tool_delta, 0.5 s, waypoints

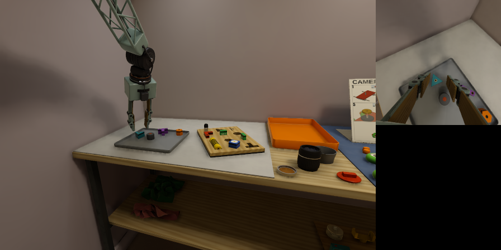R -252 254 901, -20 92 34, 85 0 52, 57. Base. Camera 327, -1 29 96, 100 4 0

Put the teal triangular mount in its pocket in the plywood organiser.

R491499523500501499500 B500500500
